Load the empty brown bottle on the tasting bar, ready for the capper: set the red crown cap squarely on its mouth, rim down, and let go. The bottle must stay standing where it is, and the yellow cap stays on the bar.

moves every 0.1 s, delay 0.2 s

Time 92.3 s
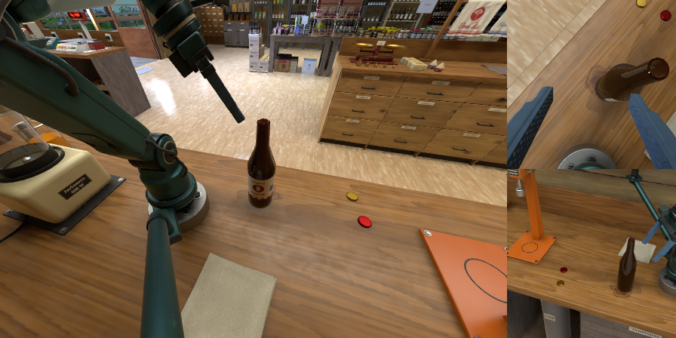C544 R490542338546588509533492406080

hold
R501502505501501501500
R503506514503504503500
R509510524505507504500
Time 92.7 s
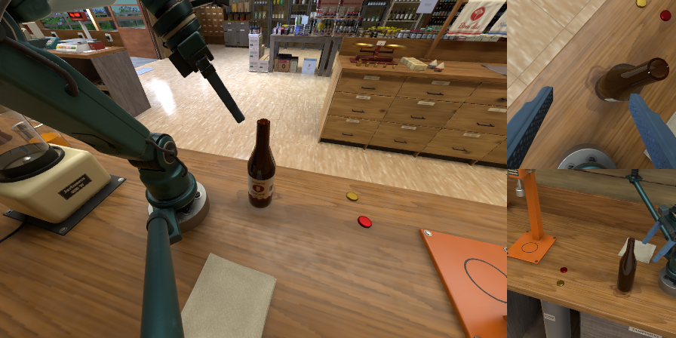C544 R490542338546588509533492406080

R518513532508510505500
R532515533510513503500
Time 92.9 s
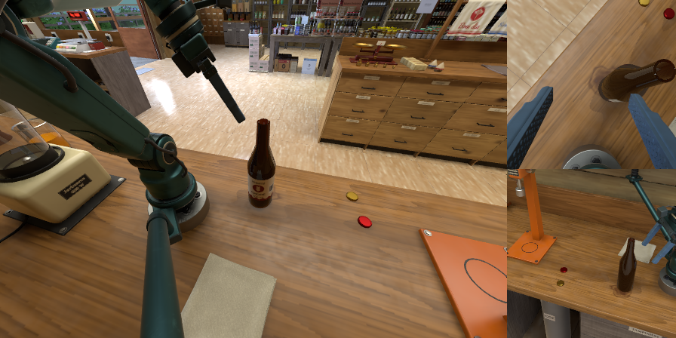C544 R490543340545589509531494405080

R547515528510515499500
R559513519509515495500
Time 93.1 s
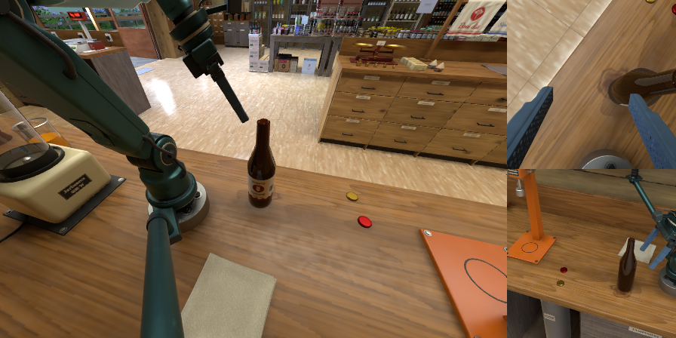C544 R493545346543590510526499403080

R567510508507514491500
R570506497504511488500
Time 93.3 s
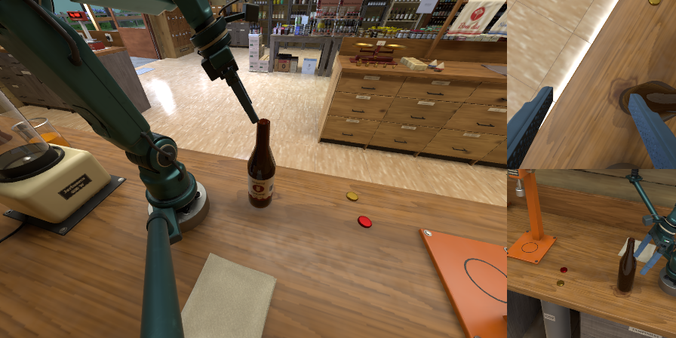C544 R501548351544589511517504402080

R571504489501509486500
R570502482498507485500
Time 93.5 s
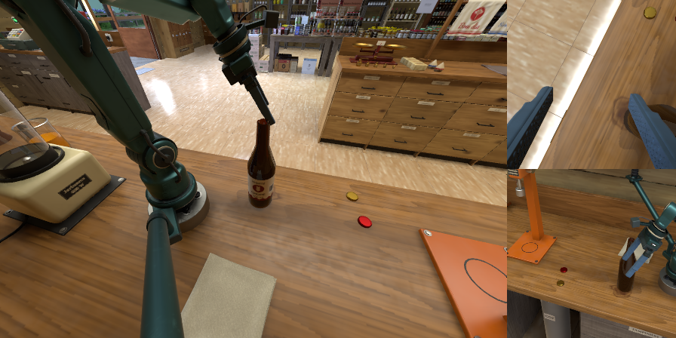C544 R512550352549587511509507401080

R569501476496505485500
R567500471495502485500
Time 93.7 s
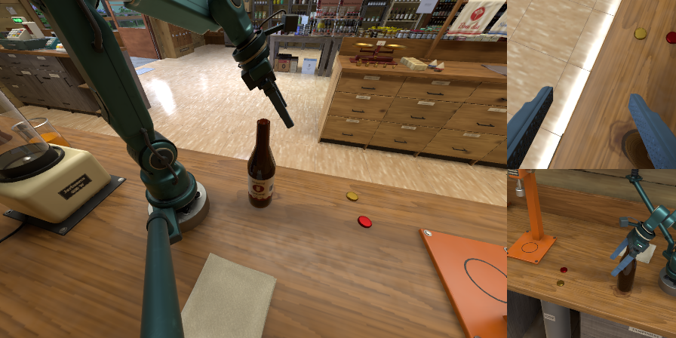C544 R524550350556583508505507400080

R565500468493499485500
R562502464492497486500
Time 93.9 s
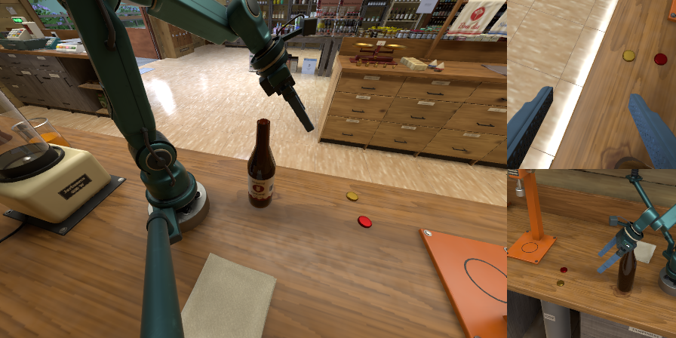C544 R535551346562578505502504400080

R560505462491495488500
R556510460490492490500
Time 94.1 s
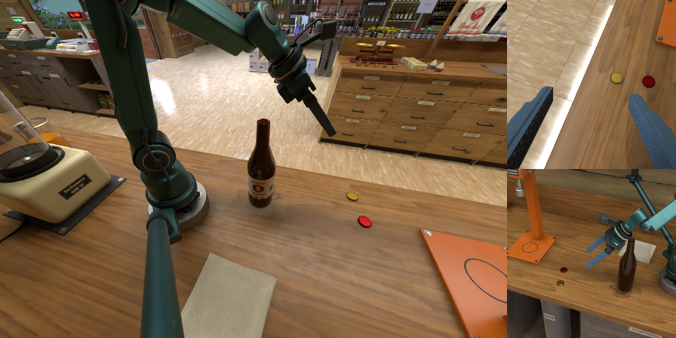C544 R546551341568573502503500400080

R553515458490489491500
R546522457490485494500
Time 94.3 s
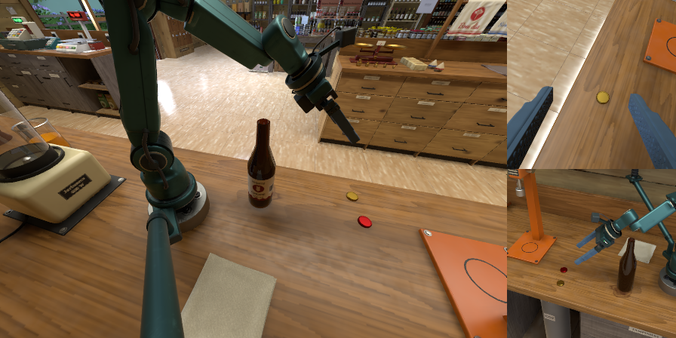C544 R556552335573569501506495400080

R539530457491483497500
R529539458494481501500
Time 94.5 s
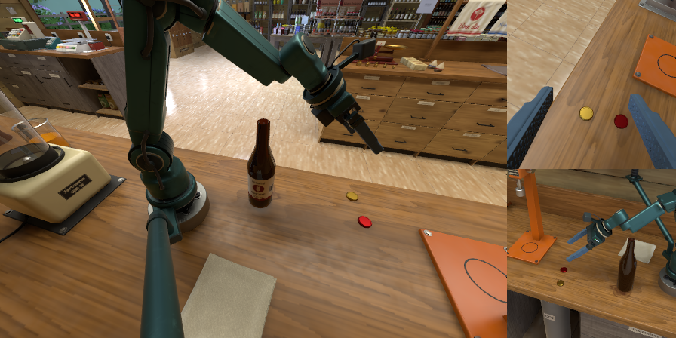C544 R565555328576565502512489401080

R519546459497479504500
R507553462500479507500
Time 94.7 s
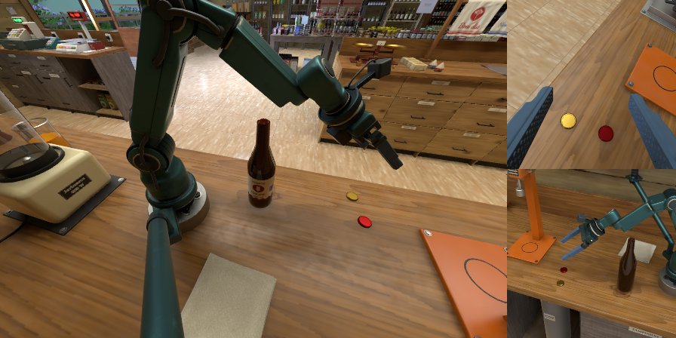C544 R571560321576565506521484404080

R497557465504479509500
R491556471507482509500
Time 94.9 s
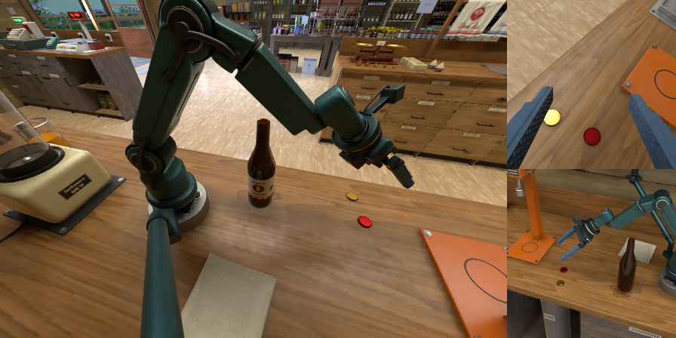C544 R574568314573566514533484407080

R489551478508484508500
R491543486508488506500
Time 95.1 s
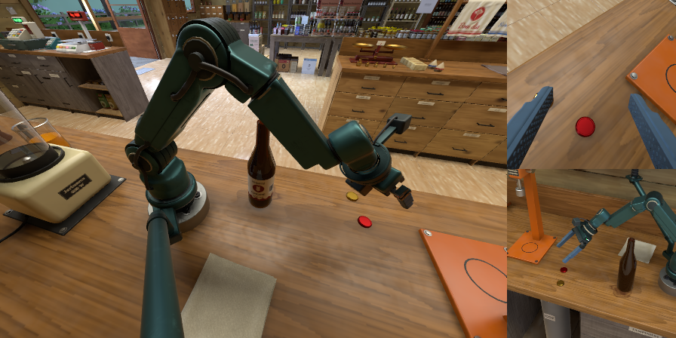C544 R574578309568570524545488411080

R495534493506492504500
R499523497504495503500
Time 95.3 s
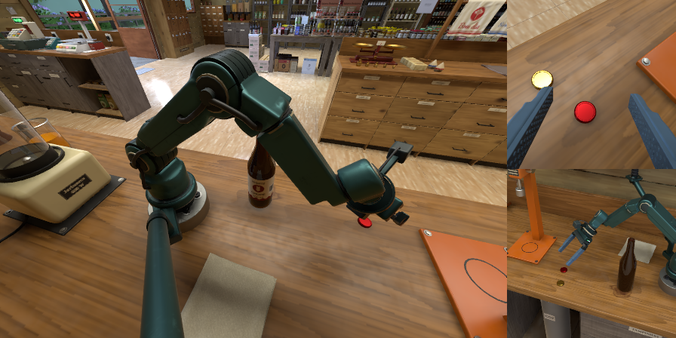C544 R572584306563571531551493414080

hold
hold
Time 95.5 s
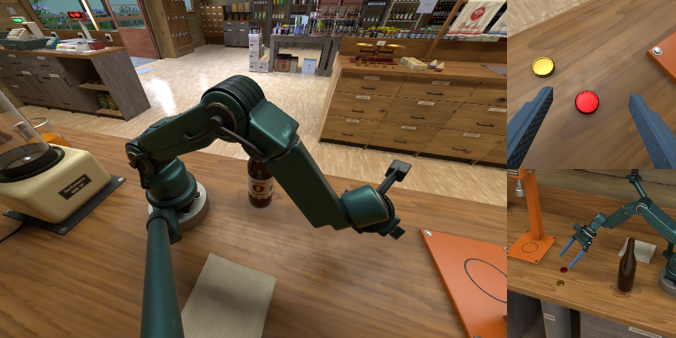C544 R571591304558571539557498418080

hold
R500500500
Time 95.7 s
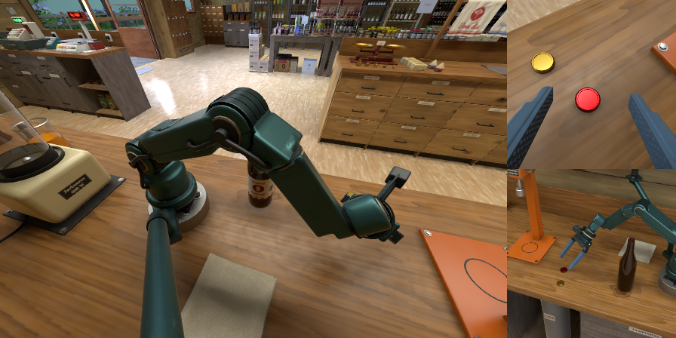C544 R571593304557571541558500419080

hold
R501501501500500500492
R503506503
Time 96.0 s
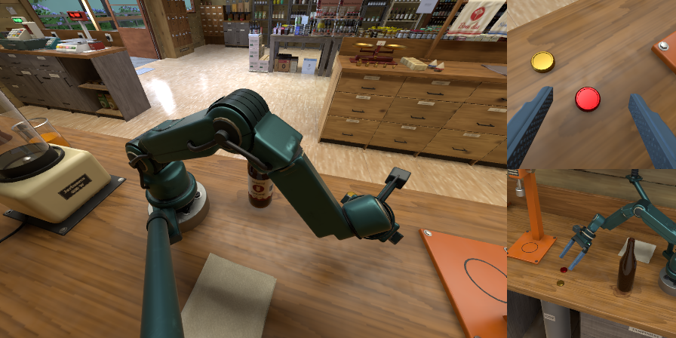C544 R571593304557571541558500419080

R505511505500500500490
R506514507
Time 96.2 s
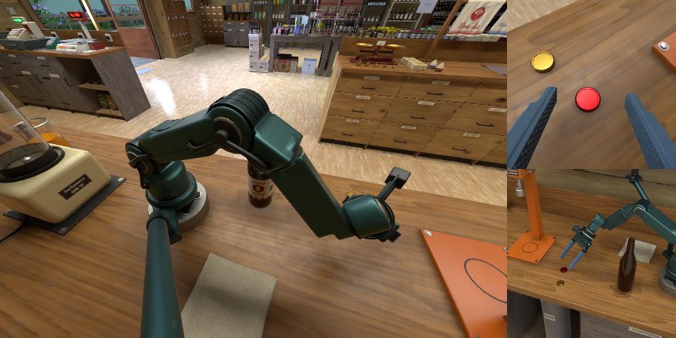C544 R572594304557571541558500419072

R505516507500500500492
R504514505
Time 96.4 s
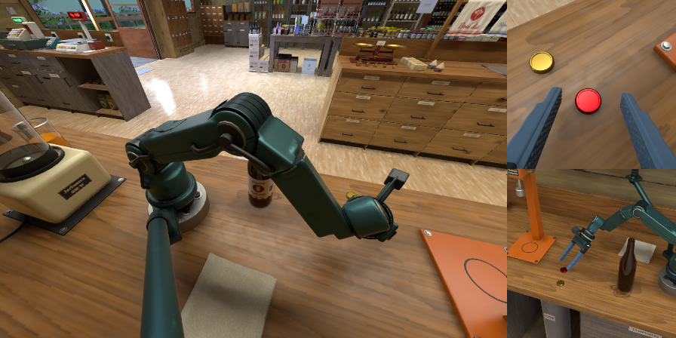C544 R572595305557571541558500418062

R503512503500501500494
R502508502
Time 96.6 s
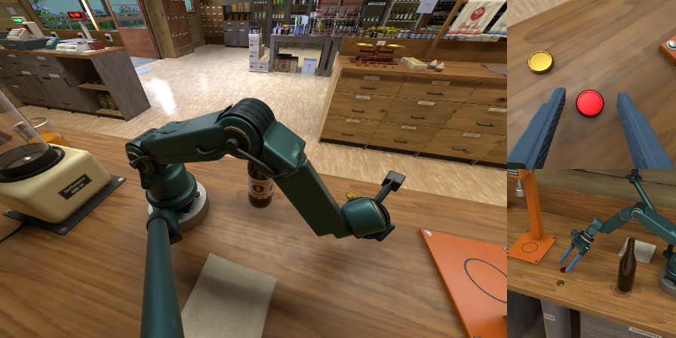C544 R573597306557571541558500419054

R501505501500500500500
hold
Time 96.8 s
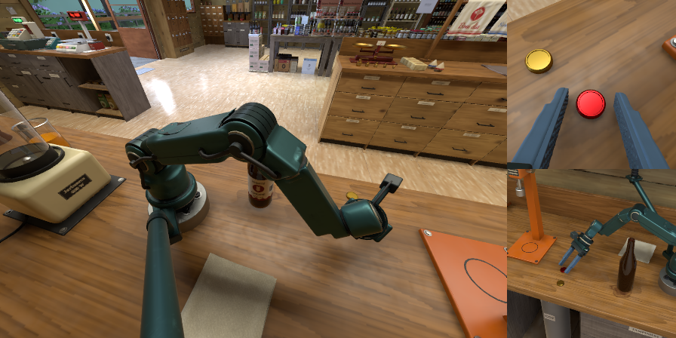C544 R574600307557571540558500418048

R500501500
hold
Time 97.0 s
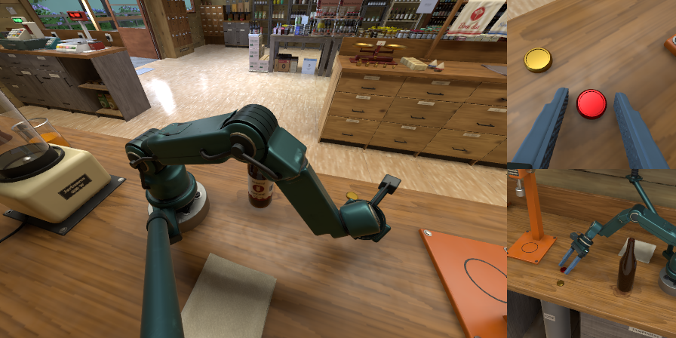C544 R574601307557571540558500418048

R500501500500500500496
R500500500
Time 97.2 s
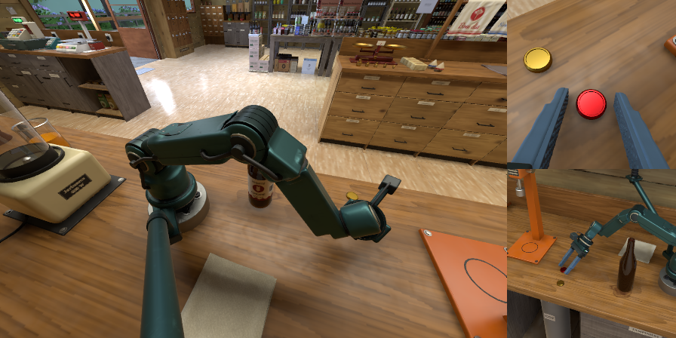C544 R574601307557571541558500418048

R500500500500500500483
hold
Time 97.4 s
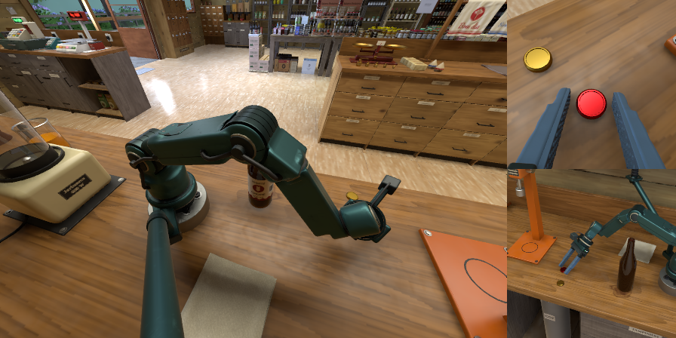C544 R574601307557571541558500418044

hold
hold
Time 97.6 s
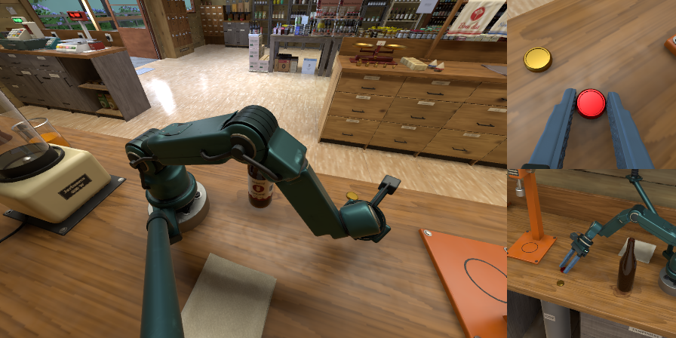C544 R574601307557571541558500418032

R500500500500500500493
R500500500500500500504
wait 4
R501491501499501499500
R502481502498503498500
R505467506496507496500
R507458510495511495500
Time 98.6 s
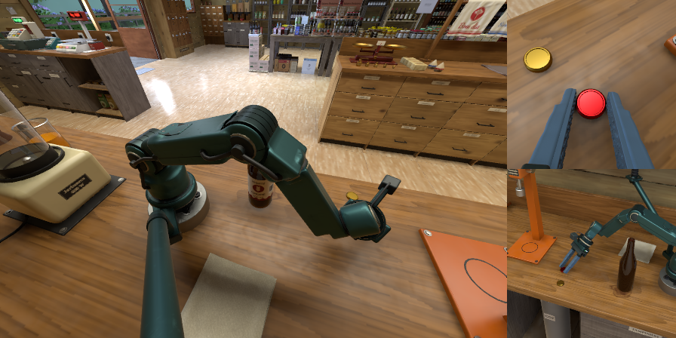C544 R574601307557571540558500418032

R506451513493515494500
R503448513491518494500
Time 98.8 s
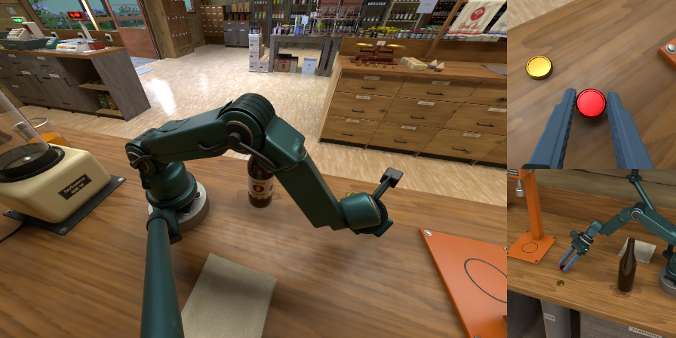C544 R575596308560571537555497417032

R496447511490521495500
R488447509491522496500
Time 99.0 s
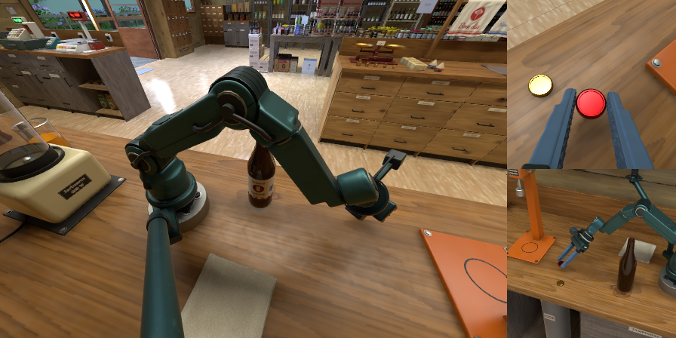C544 R576588310565570530548492413032

R478446507492523498500
R469446506494523499500
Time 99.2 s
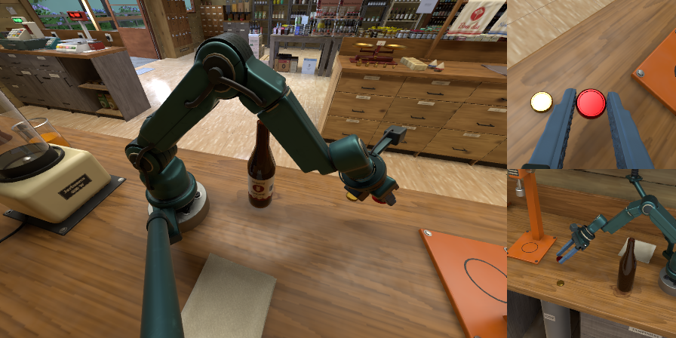C544 R576579312570569518537486408032

R460448506497522501500
R453451507500521503500
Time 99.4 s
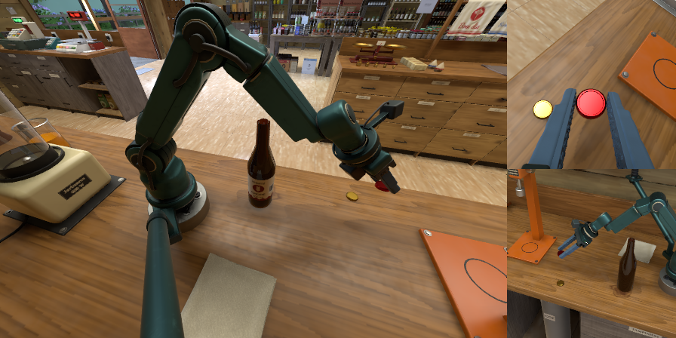C544 R573570313573568505525480405032

R445457509504519506500
R440463511507517509500
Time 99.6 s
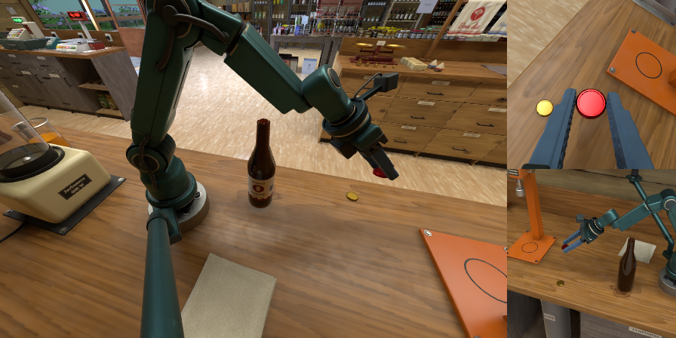C544 R568561314573568493512477403032

R437467513509514511500
R435471514510511512500
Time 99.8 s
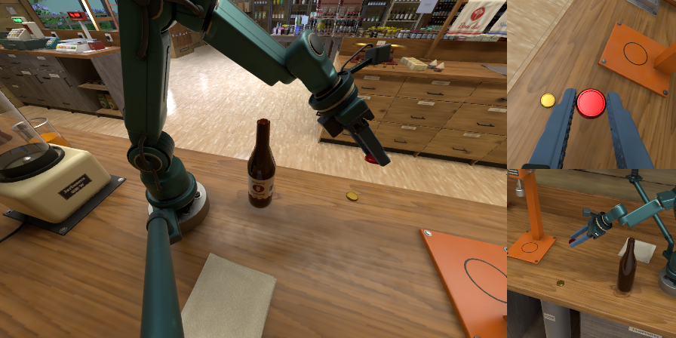C544 R559553315571569486501479402032

R434473515512507513500
R434476515512505513500
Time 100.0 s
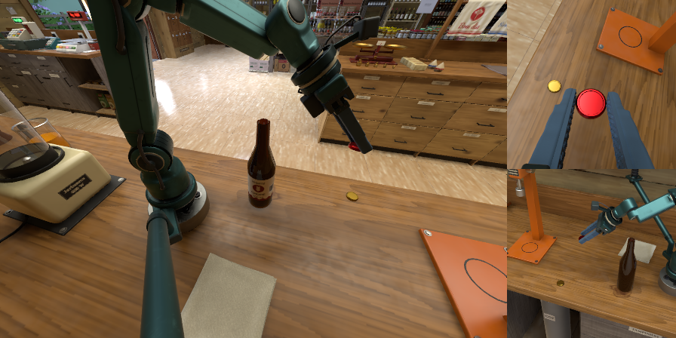C544 R549547317566573483494483402032

R440479513511502512500
R448484510509501510500
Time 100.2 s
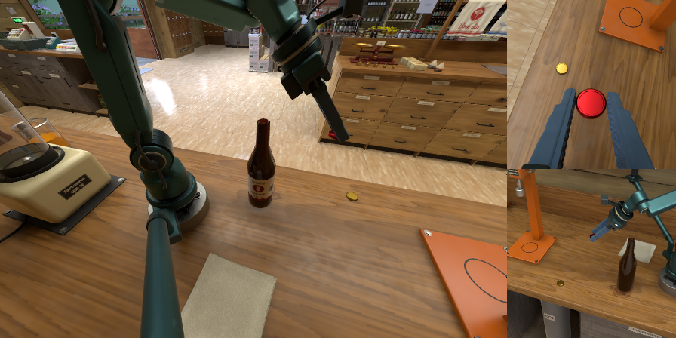C544 R538542319560579485490489401032

R460489507507499508500
R471494504
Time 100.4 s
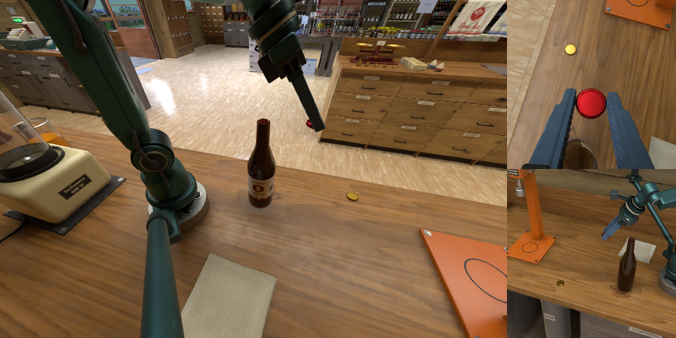C544 R527538322554583489488495401032

R483497502502499503500
hold
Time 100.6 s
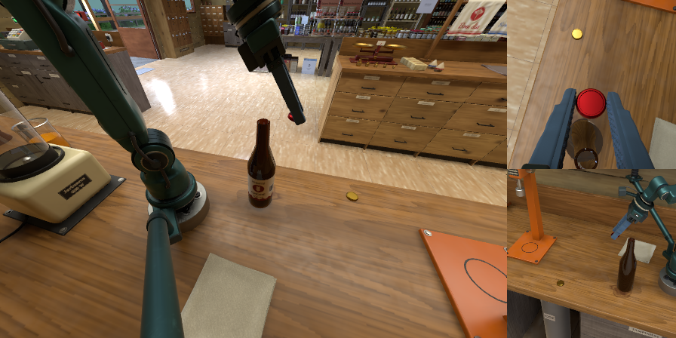C544 R520536323550586493489498401032

R497499500
hold
